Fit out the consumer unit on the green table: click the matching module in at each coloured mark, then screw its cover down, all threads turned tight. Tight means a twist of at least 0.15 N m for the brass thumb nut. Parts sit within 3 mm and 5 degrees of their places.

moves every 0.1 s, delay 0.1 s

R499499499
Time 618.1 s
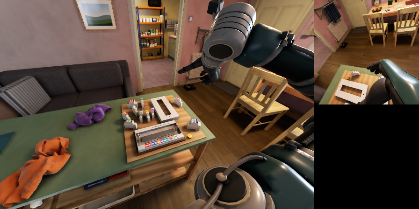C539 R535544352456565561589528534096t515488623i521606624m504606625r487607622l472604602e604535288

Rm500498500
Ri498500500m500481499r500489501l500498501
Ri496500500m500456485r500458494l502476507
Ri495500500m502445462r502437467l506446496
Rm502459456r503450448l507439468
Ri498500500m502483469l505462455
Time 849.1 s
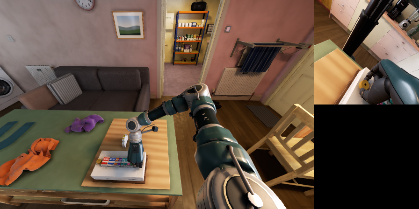C539 R477650311500600499503499400009t515530624i516563625m506545563r490543556l478542551e544564340

hold
Rt503513496i502487496
R501501499t501504499i501495499
Rt500499500i500501500
Rt500499500i500501500
Rt500498500i500501500
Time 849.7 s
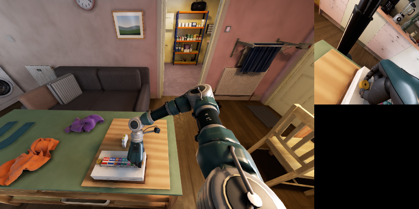C539 R477650311500600499496499400010t515529624i516564626m506545563r490543556l478542551e546565339

Rt500498500i500502500
Rt500497500i500503500
hold
Rm500499503r500499502l500499501
Rt500499500m500499507r500500504l501497503
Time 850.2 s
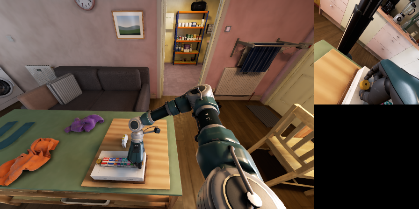C539 R477651311500600499496499400016t515526624i515568626m506545563r490543556l478542551e546565339

Rm500498507r500499504l501498506
Rr500497504l500499503
Rm500499503r500498504l500500502
Rm500500502r500498504l500500502
Rm500500502r500500502
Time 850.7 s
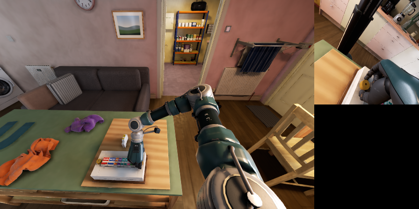C539 R477651311500600499496499400015t515525624i516569626m506542571r490540563l478540556e546565339

R500500494501500500500m500500502r500500502
R501500489501501499500m500501502l500500502e497495501
R507500489r500500502e503495500
R513499493m500501501e511497498
R513499507t501504500l501500501e513501497
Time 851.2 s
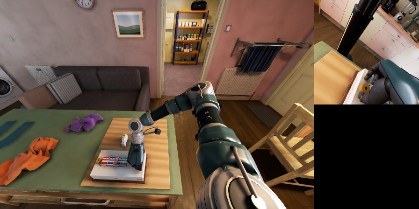C539 R479649309501600500496500400020t514521625i516569626m506543573r490540566l478540559e546561339

R506499519t501505500
R494500517t500502500m500500501
R485500505t500499500
R482500499t500499500
R481500499i499497499
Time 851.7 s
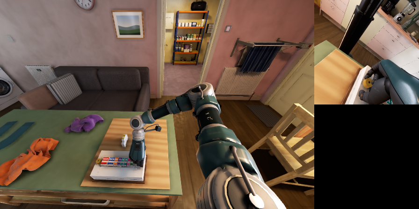C539 R478650314501600499496499400018t515525624i516572626m506543574r490540566l479540559e546563339

R487500491
R495500481i499494499
R506499482i500497499
R513499491i500499500
R517499496i500501500e514495498
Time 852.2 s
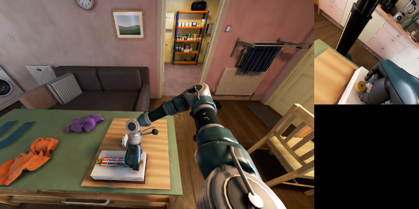C539 R476650309501600500496500400018t513523625i515567625m506543574r490540566l479540559e543564340

R518500497t503504500e516497497
R513499507t504506499e511497498
R505499519e504499499
R494500517t501501500e495501501
R485500505t499499500
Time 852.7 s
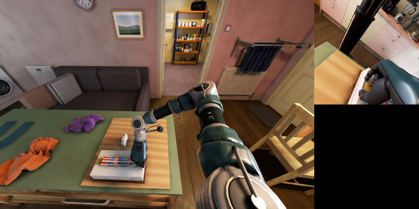C539 R481649314500600499495499400015t516526624i515569625m506543574r490540566l479540559e548562339

R482500499
R481499499501500500500
R487499491i500495499
R495500481i500494499
R506500482i500497500
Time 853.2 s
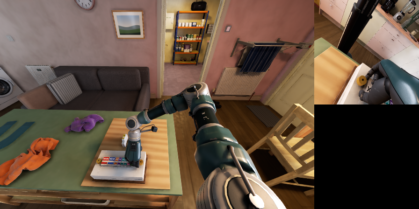C539 R474650312501600499496499400016t515525624i515569625m506543574r490540566l479540559e542563340

R513500491i500500501
R517499495i500501500
R518500497t503503500
R513500507t504505500
R506499519t503506500e504499499
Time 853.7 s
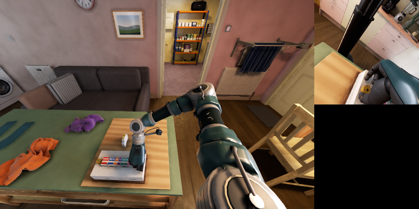C539 R481650309501600500496500400019t514522624i515568625m506543575r490540566l479540559e547563339

R494499517t501502500e495499501
R485500506e486499503
R481500499t499499500
R481499499i499497500
R487500491
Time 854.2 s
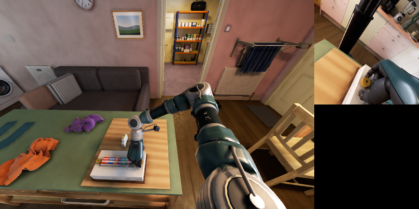C539 R476650314501600499496499400018t515526624i515573626m506543575r490540566l479540559e544563340

R496500480i500494500
R506499482i500497500
R511499492i500499500
R508500502i500501500
R503501507t503503500
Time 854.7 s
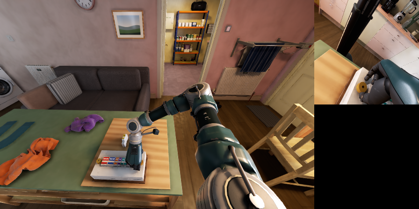C539 R477650309501600500496500400019t512522625i515568626m506543574r490540566l479540559e544563340

R500500506t503504500
Rt501501500
hold
hold
R501500494
R503501489
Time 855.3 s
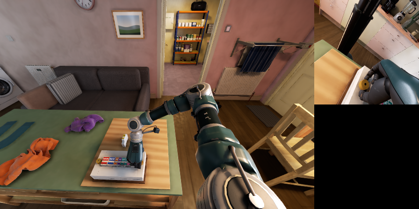C539 R477650311501600500496500400016t515525625i515569626m506543574r490540566l479540559e544563340

R509501489e506497499
R514500493
R512500507t501505499
R505499519t501505499
R494499517
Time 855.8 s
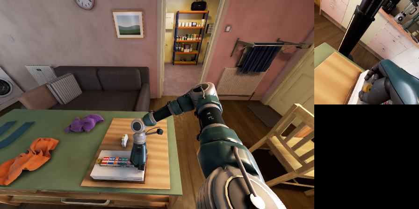C539 R481650311501600500496500400017t515525624i515569626m506543575r490540566l479540559e548562339

R485500505t500500501
R482500499t500499500
R481500499
R487500491i500495499
R496500480i500494499e494497501
